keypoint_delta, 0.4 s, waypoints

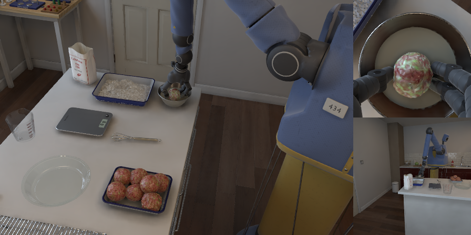R 46 932 1354, -11 96 26, 93 1 37, 56, tips 0 -39 176, 15 39 178, -15 38 178. Base. Camera 1890, 4 62 78, 100 -6 0

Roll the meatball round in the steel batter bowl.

R500500500480499492520499508t500488500i500510500m500511500 B500500499
